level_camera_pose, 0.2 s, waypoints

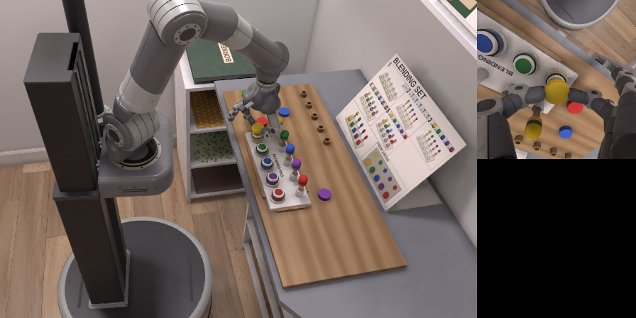R 133 1022 1092, -2 100 2, -69 -3 73, 32, tips 0 -28 157, 30 95 177, 0 27 159, -30 94 176. Base. Camera 1098, 5 73 68, 100 -7 0
R533755523498600502431497573032t500500500i500500500m500500500r500500500 B500500500

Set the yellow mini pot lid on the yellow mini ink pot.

R533756523498600502431497572018t500512494m500480491
